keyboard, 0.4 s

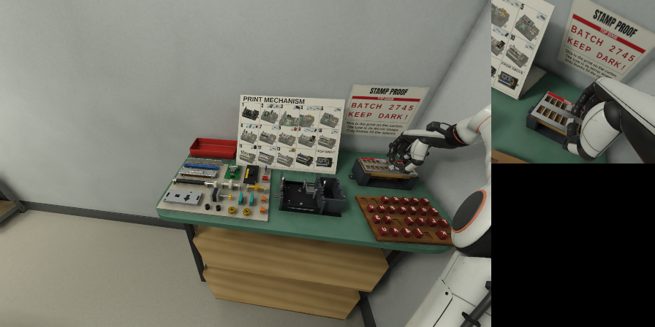R 546 448 576, -21 98 4, 14 -1 99, 8, tips 24 46 155, 25 88 157, 9 62 105, -14 57 94, -30 55 85. Base. Camera 535, 0 60 80, 100 0 0

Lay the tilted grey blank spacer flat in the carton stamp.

> f3 s1
